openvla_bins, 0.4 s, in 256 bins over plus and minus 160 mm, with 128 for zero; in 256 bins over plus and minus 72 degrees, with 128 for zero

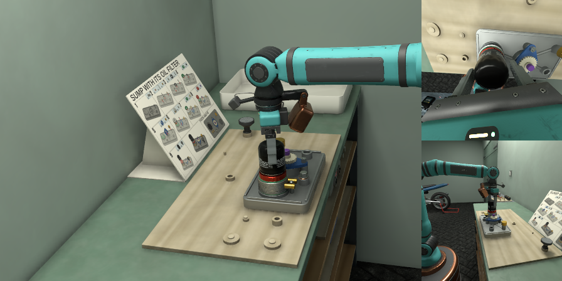R 153 29 1445, 10 91 41, 4 -41 91, 76. Camera 788, -10 -91 -41

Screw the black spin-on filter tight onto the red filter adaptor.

128 128 128 120 56 95 176
